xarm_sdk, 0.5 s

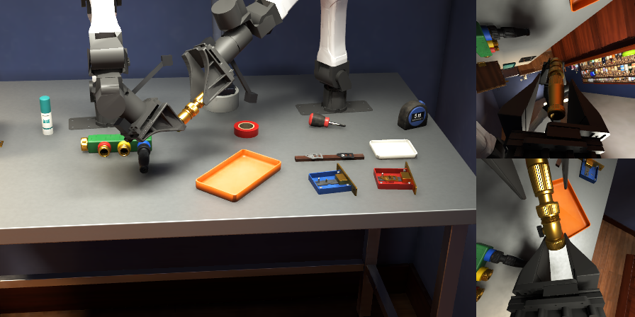R 372 -157 127, 3 67 -74, 83 39 39, 31. L 327 -98 161, 54 -72 -43, 83 36 43, 54. Camera 1926 -326 873, -87 17 -47, 18 98 2
right.set_servo_cartesian([372.3, -156.7, 127.3, 152.3, -33.2, 131.3])
right.set_gripper_position(352)
left.set_servo_cartesian([327.2, -97.9, 160.8, 135.3, 52.4, 75.7])
left.set_gripper_position(612)

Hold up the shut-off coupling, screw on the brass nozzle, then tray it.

right.set_servo_cartesian([372.4, -156.8, 127.1, 152.3, -33.2, 131.4])
right.set_gripper_position(237)
left.set_servo_cartesian([326.5, -101.3, 163.5, 231.3, 48.1, 186.4])
